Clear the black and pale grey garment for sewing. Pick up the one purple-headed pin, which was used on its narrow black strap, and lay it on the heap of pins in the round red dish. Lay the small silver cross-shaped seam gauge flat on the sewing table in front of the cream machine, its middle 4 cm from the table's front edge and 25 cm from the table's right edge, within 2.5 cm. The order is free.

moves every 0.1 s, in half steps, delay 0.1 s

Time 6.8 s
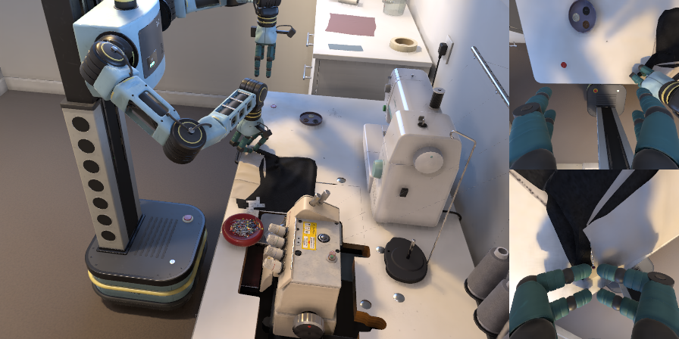C538 R500714545497600504424500435004t519490609i519511609m481511609r481489609e458662480 L511658589500600500487500401112t519566631i519434631m481434631r481566631e483621658

Rt500499500
hold
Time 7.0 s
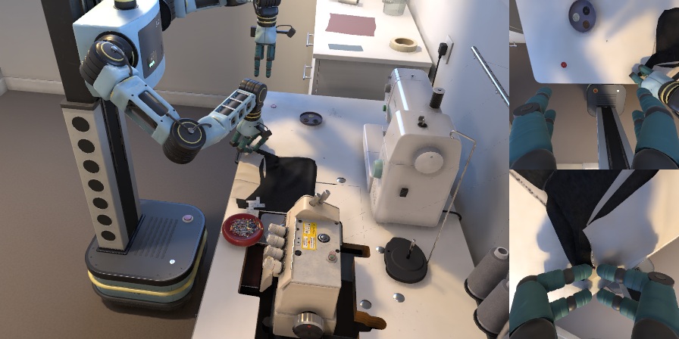C538 R500715545497600504424500435004t519490609i519511609m481511609r481489609e458662480 L511658589500600500487500401112t519566631i519434631m481434631r481566631e483621658

Rt500499501
Ri500500501
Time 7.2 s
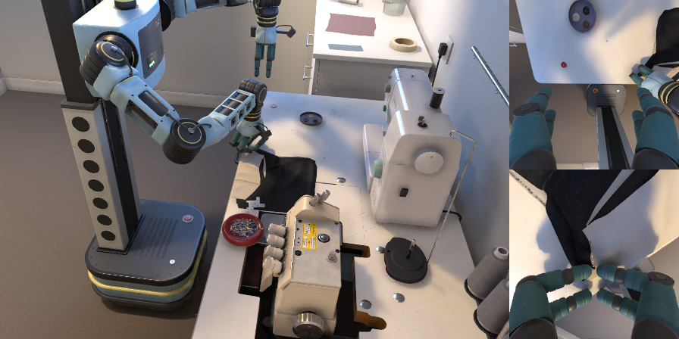C538 R500715545497600504424500435004t519490608i519510608m481511609r481489609e458662480 L511659589500600500487500401112t519566631i519434631m481434631r481566631e483621658

Rt500499502
hold
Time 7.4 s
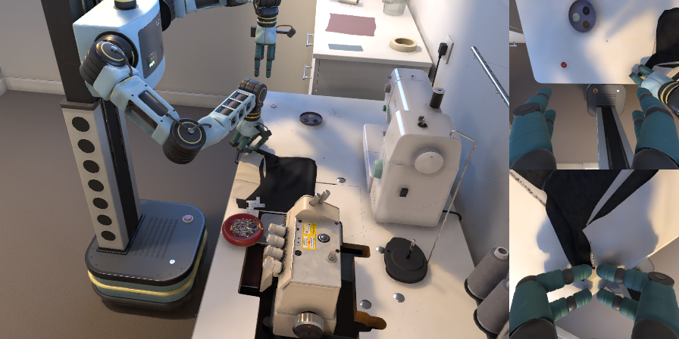C538 R500715545497600504424500435004t519490608i519510608m481511609r481489609e458662480 L511659589500600500487500401112t519566631i519434631m481434631r481566631e483621658

hold
Rt500498502
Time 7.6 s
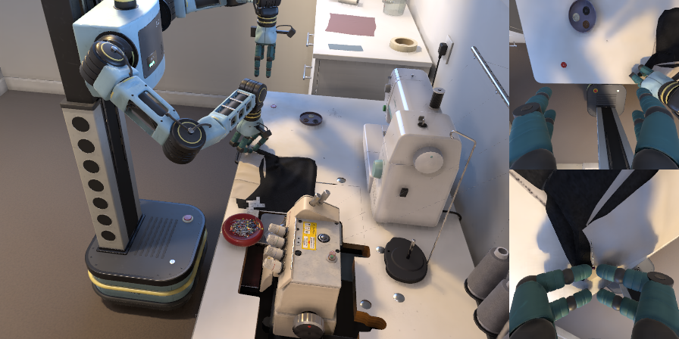C538 R500715545497600504424500435004t519490608i519510609m481511609r481489609e458662480 L511659589500600500487500401112t519566631i519434631m481434631r481566631e483621658

Ri500501501
hold
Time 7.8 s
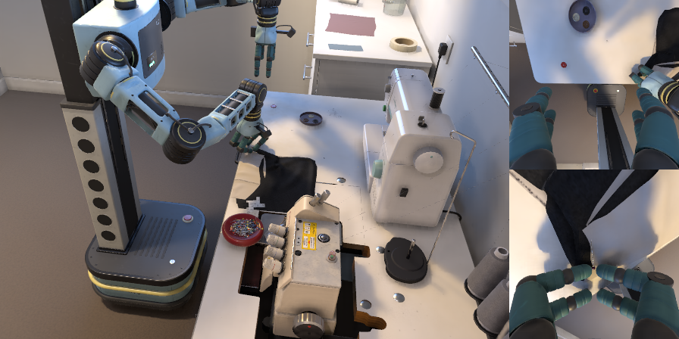C538 R500715545497600504424500435004t519490608i519510609m481511609r481489609e458662480 L511659589500600500487500401112t519566631i519434631m481434631r481566631e483621658

hold
hold
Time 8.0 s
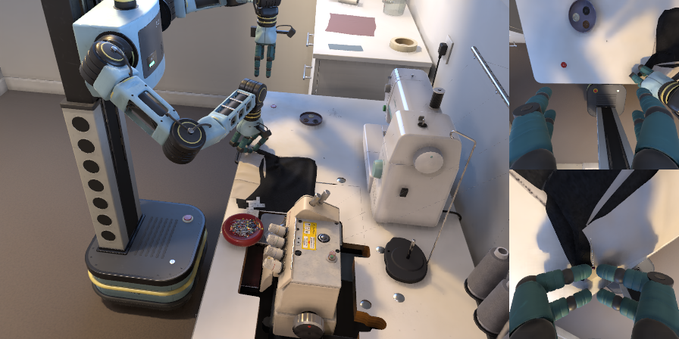C538 R500715545497600504424500435004t519490608i519510609m481511609r481489609e458662480 L511659589500600500487500401112t519566631i519434631m481434631r481566631e483621658

hold
R498500501t500498503i500501502
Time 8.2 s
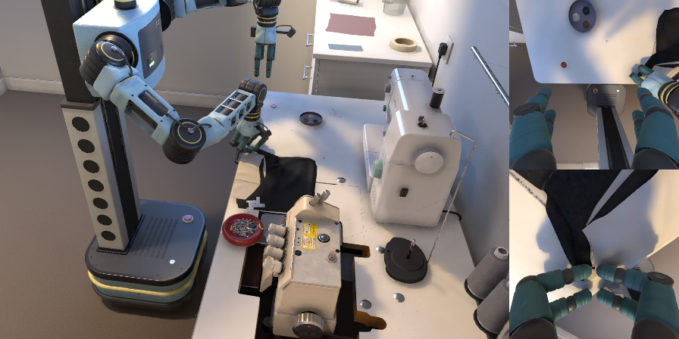C538 R500715545497600504424500435004t519490608i519510609m481511609r481489609e458662480 L511659589500600500487500401112t519566631i519434631m481434631r481566631e483621658

R497498502t500503502i500496501m500495500r500505500
R497498502t500504501
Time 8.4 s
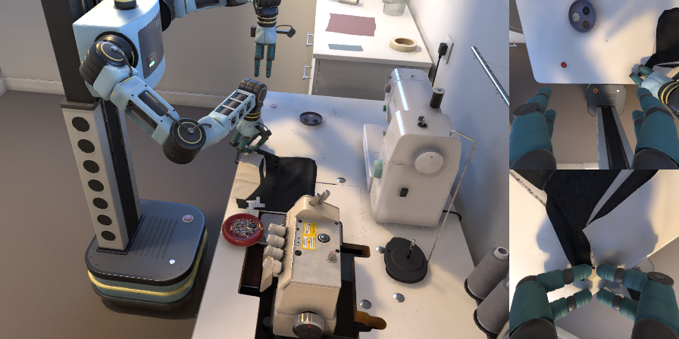C538 R500714545497600503424500435004t519490609i519510609m481511609r481489609e458662480 L511659589500600500487500401112t519566631i519434631m481434631r481566631e483621658

Rt500505500i500495500m500495500r500505500
Rt500505500i500494500m500495500r500505500
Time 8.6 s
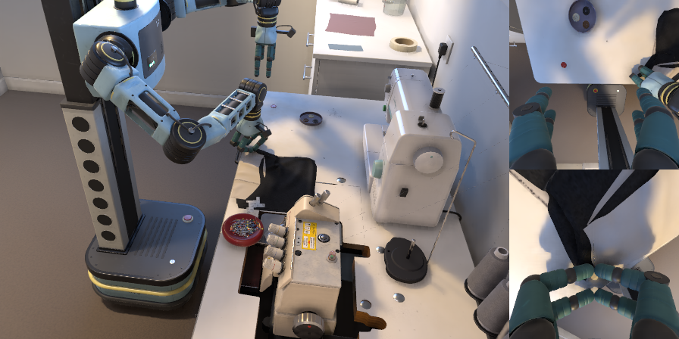C538 R500714546497600504424500435000t519493609i519507610m481507610r481493609e458662480 L511659589500600500487500401112t519566631i519434631m481434631r481566631e483621658

Rt500505500m500494500r500505500
Rt500500499i500499499m500494499r500506499
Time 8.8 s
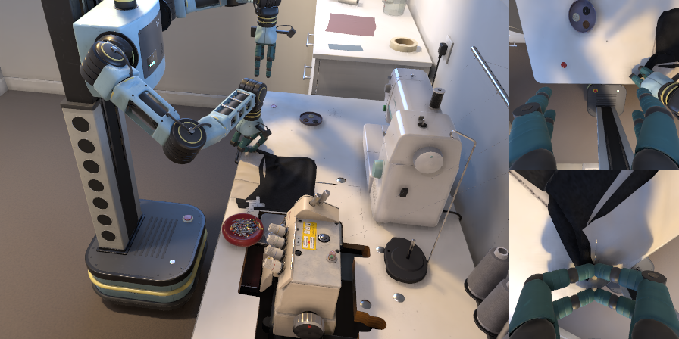C538 R500714546497600504424500435000t519495610i519506610m481506610r481494610e458662480 L511659589500600500487500401112t519566631i519434631m481434631r481566631e483621658

Rt500502498i500497497m500497497r500503497
Rt500504497i500494496m500494495r500506495
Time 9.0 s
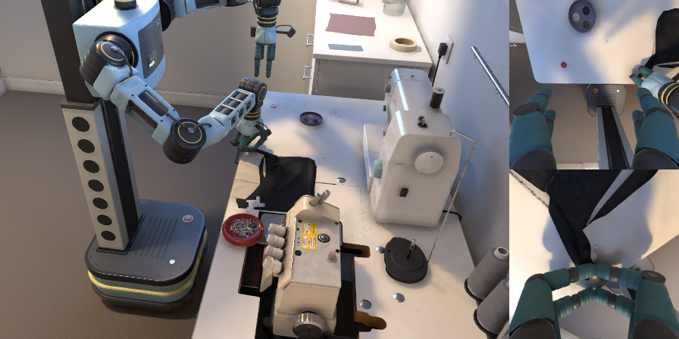C538 R500714546497600504424500435000t519495610i519506610m481506612r481494612e458662480 L511658589500600500487500401112t519566631i519434631m481434631r481566631e483621658

Ri500494496m500494494r500506494
R497494499
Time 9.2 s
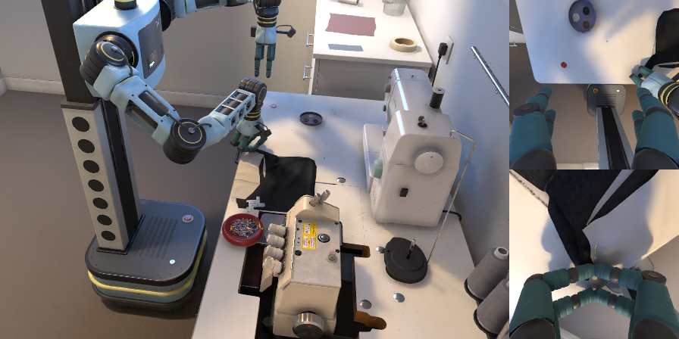C538 R500714546497600504424500435000t519495610i519506610m481506611r481494611e458662480 L511659589500600500487500401112t519566631i519434631m481434631r481566631e483621658

R497490499
R499484498
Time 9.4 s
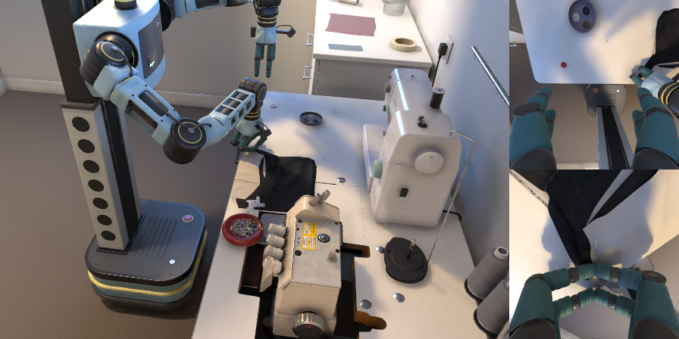C538 R499714546497600504424500435000t519495610i519506610m481506610r481494610e458662480 L511659589500600500487500401112t519566631i519434631m481434631r481566631e483621658

R500480500
R498472501
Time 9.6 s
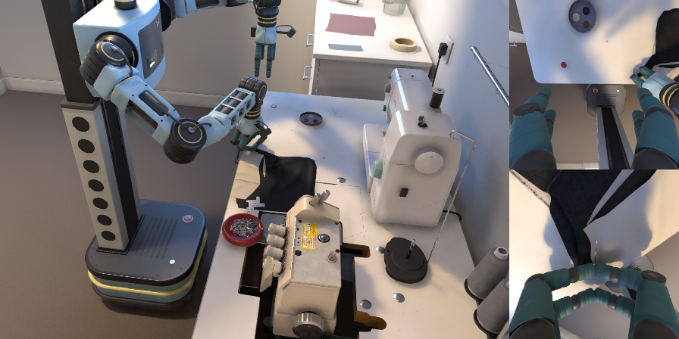C538 R500713546497600504424500435000t519495610i519506610m481506610r481494610e459662480 L511659589500600500487500401112t519566631i519434631m481434631r481566631e483621658

R498468501
R498466501
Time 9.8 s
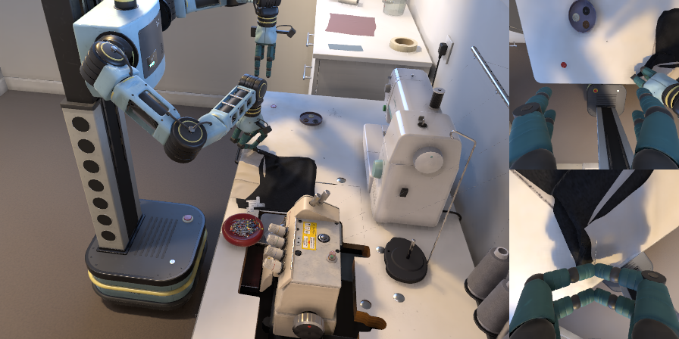C538 R500710546497600504424500435000t519495610i519506610m481506610r481494610e459661480 L511659589500600500487500401112t519566631i519434631m481434631r481566631e483621658

R499470498
R497478499
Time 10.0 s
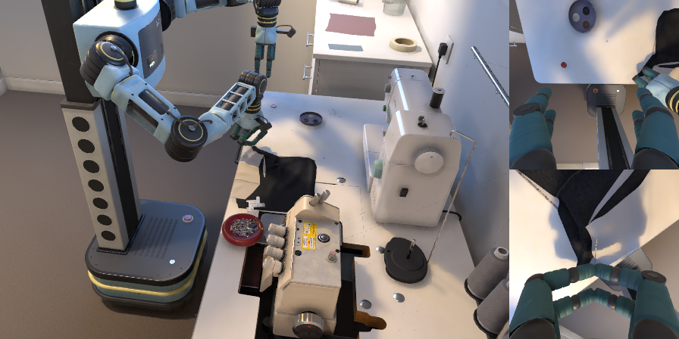C538 R500707546497600504424500435000t519495610i519506610m481506610r481494610e460660480 L511659589500600500487500401112t519566631i519434631m481434631r481566631e483621658

hold
R497496499
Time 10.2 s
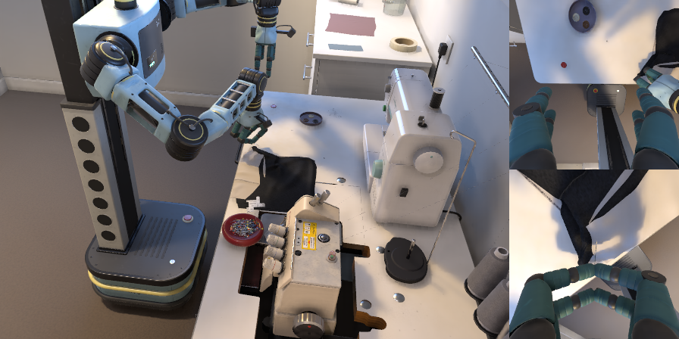C538 R500706546497600504424500435000t519495610i519506610m481506610r481494610e460659480 L511659589500600500487500401112t519566631i519434631m481434631r481566631e483621658

hold
hold
R497498488
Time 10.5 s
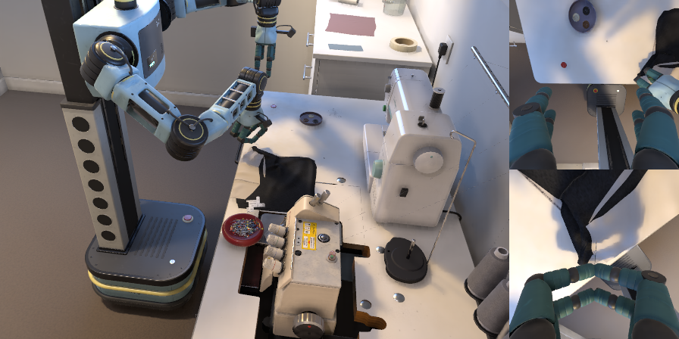C538 R500706546497600504424500435000t519495610i519506610m481506610r481494610e460659480 L511659589500600500487500401112t519566631i519434631m481434631r481566631e483621658

R497496472500502500500
R496492442500506500500
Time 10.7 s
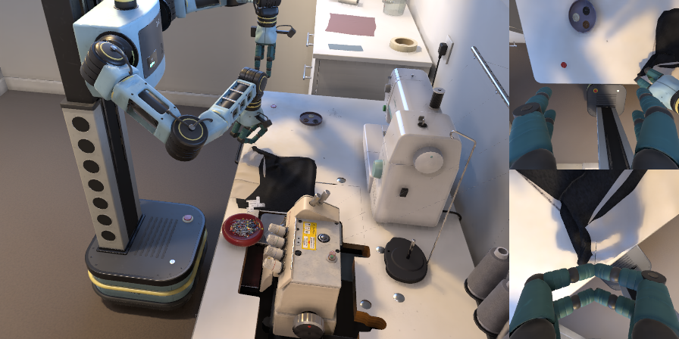C538 R499705545497600504424500435000t519495610i519506610m481506610r481494610e460659480 L511659589500600500487500401112t519566631i519434631m481434631r481566631e483621658

R494490415500510500500
R492488389500512500500
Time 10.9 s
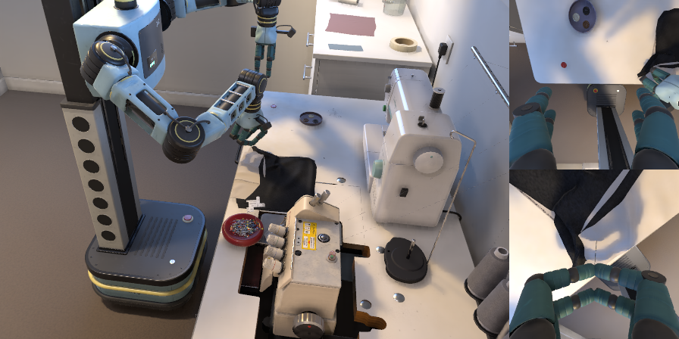C538 R499705540497600504423500436000t519495610i519506610m481506610r481494610e458659477 L511659589500600500487500401112t519566631i519434631m481434631r481566631e483621658

R489488376501512502500
R491486368501514502500
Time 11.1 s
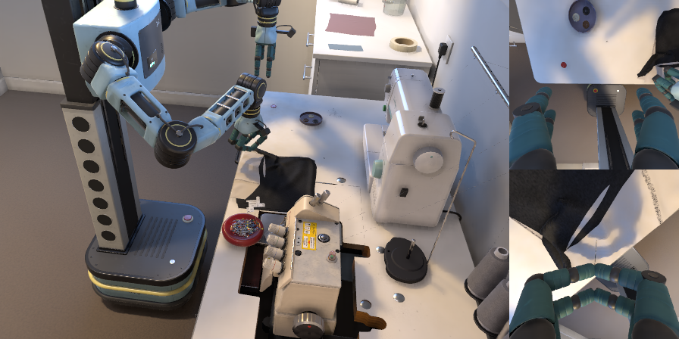C538 R499704530497600504420500439000t519495610i519506610m481506610r481494610e455658470 L511659589500600500487500401112t519566631i519434631m481434631r481566631e483621658

R490484366501514502500
R489484365500514500500
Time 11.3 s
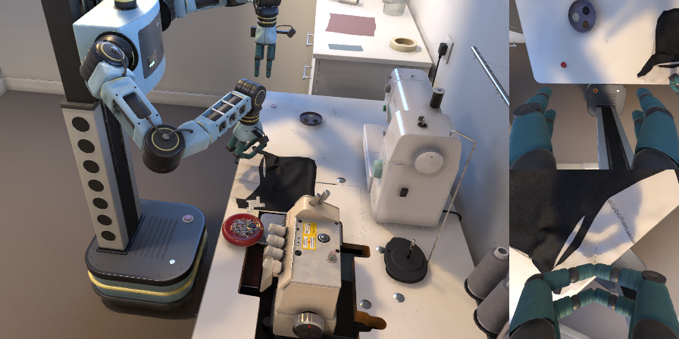C538 R498703519497600505418500443000t519495610i519506610m481506610r481494610e449655462 L511658589500600500487500401112t519566631i519434631m481434631r481566631e483621658

R490484366500514500500
R490486366498514501500
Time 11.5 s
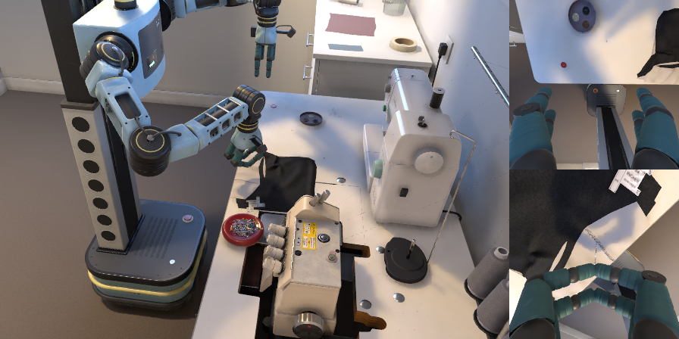C538 R497701507497600506416501446000t519495610i519506610m481506610r481494610e442652456 L511659589500600500487500401112t519566631i519434631m481434631r481566631e483621658

R490488366498514501500
R490492366498514501500
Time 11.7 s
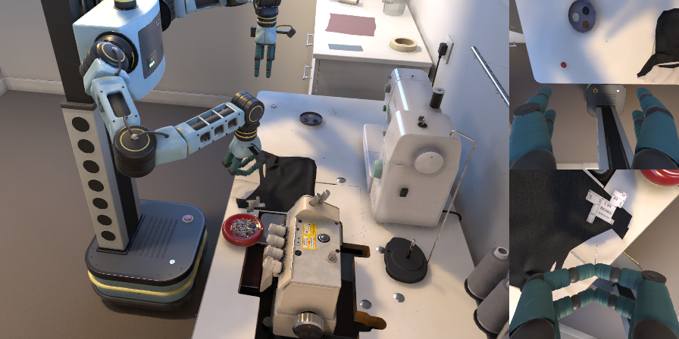C538 R496700496497600506414501450000t519495610i519506610m481506610r481494610e436649450 L511658589500600500487500401112t519566631i519434631m481434631r481566631e483621658

R490494366500514500500
R490498371500514500500
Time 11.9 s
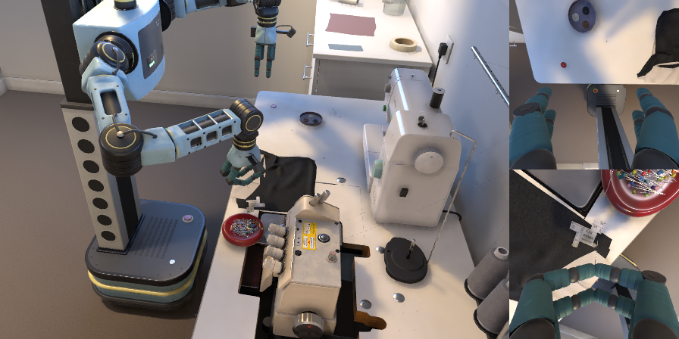C538 R496700484497600506412500453000t519495610i519506610m481506610r481494610e430645446 L511658589500600500487500401112t519566631i519434631m481434631r481566631e483621658

R491498380500512500500
R491504403498512501500
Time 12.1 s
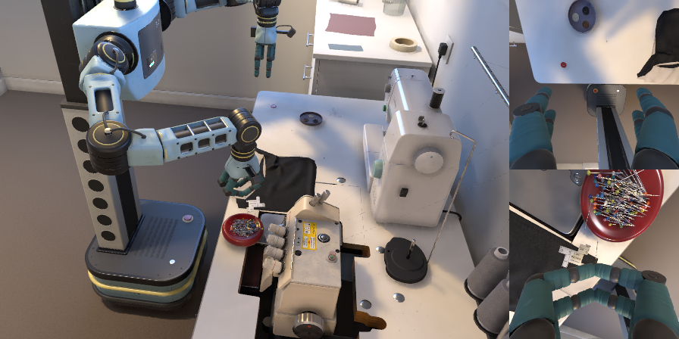C538 R495700470498600507409501458000t519495610i519506610m481506610r481494610e423641443 L511658589500600500487500401112t519566631i519434631m481434631r481566631e483621658

R494508427498508501500
R496516454
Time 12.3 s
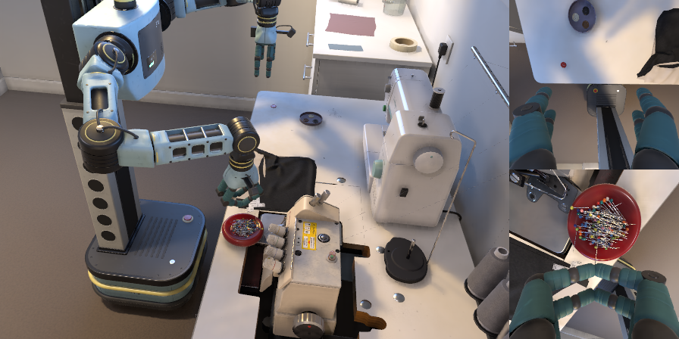C538 R494700463497600507408500461000t519495610i519506610m481506610r481494610e421640442 L511658589500600500487500401112t519566631i519434631m481434631r481566631e483621658

R498522469
R498526480
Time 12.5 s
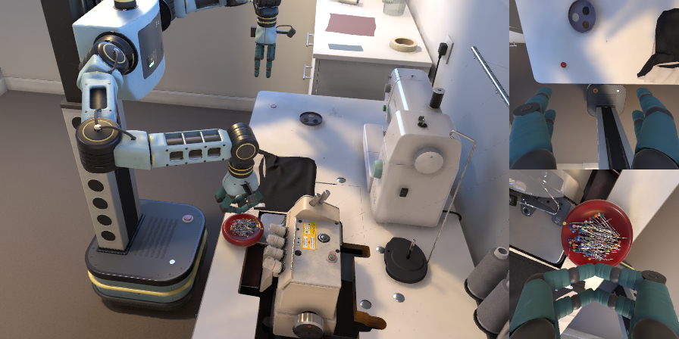C538 R494702460497600507408500461000t519495610i519506610m481506610r481494610e421640442 L511658589500600500487500401112t519566631i519434631m481434631r481566631e483621658

R497524490
R498516497
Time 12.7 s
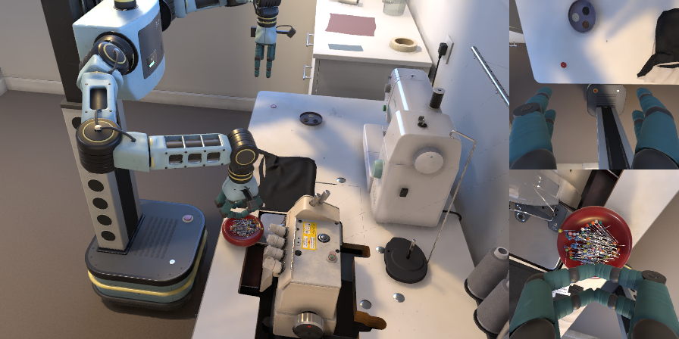C538 R494705458497600506408500461000t519495610i519506610m481506610r481494610e421640442 L511658589500600500487500401112t519566631i519434631m481434631r481566631e483621658

hold
hold
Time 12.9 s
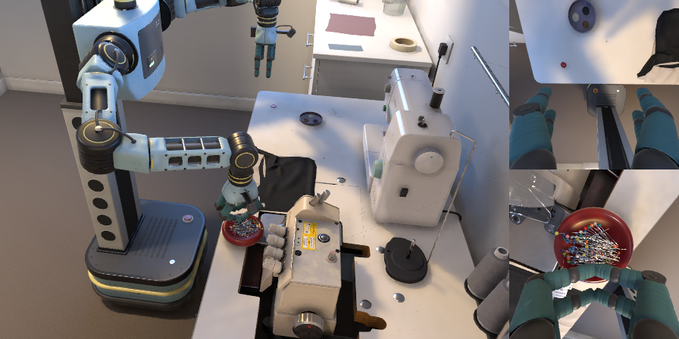C538 R494706458497600506408500461000t519495610i519506611m481506610r481494610e421640442 L511658589500600500487500401112t519566631i519434631m481434631r481566631e483621658

hold
hold
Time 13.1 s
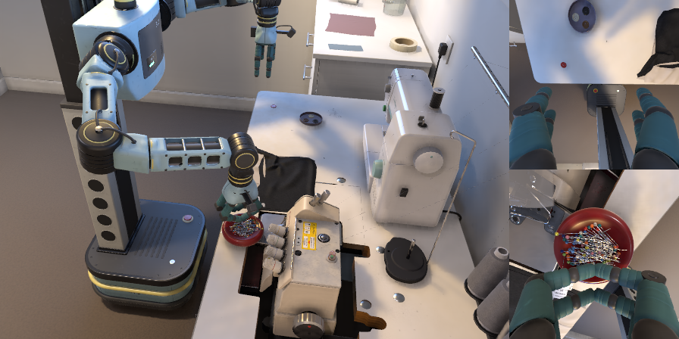C538 R494706458497600506408500461000t519495610i519506611m481506610r481494610e421640442 L511658589500600500487500401112t519566631i519434631m481434631r481566631e483621658

hold
hold
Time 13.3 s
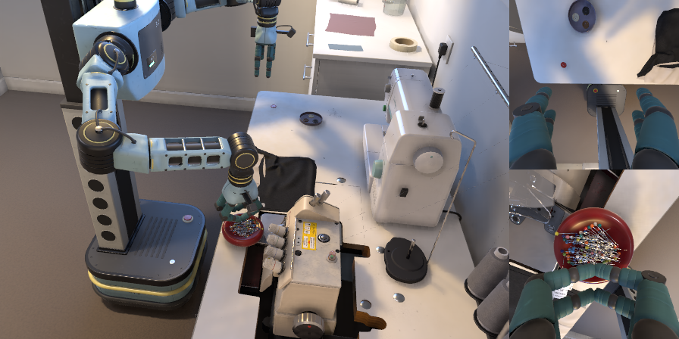C538 R494706458497600506408500461000t519495610i519506611m481506610r481494610e421640442 L511658589500600500487500401112t519566631i519434631m481434631r481566631e483621658

R498498504
hold
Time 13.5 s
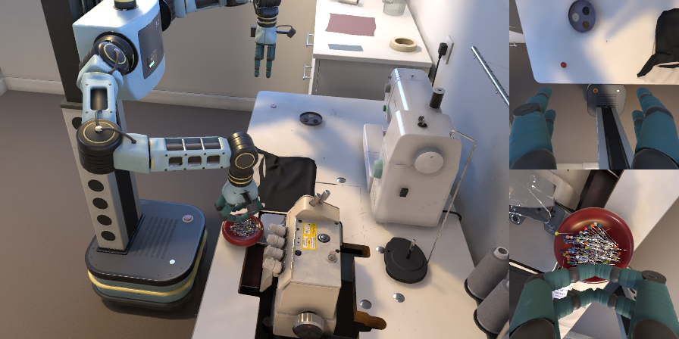C538 R494706458497600506408500461000t519495610i519506611m481506610r481494610e421640442 L511658589500600500487500401112t519566631i519434631m481434631r481566631e483621658

hold
hold
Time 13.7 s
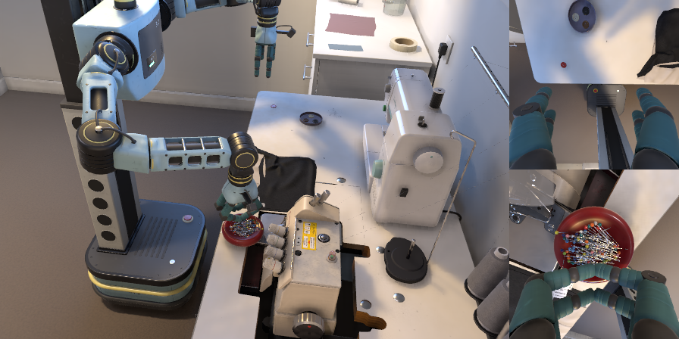C538 R494706458497600506408500461000t519495610i519506611m481506610r481494610e421640442 L511658589500600500487500401112t519566631i519434631m481434631r481566631e483621658

Rt500503498i500495496m500495497r500504497
Rt500501499i500498499m500498499r500502499
Rt500499500i500501500m500501500r500499500
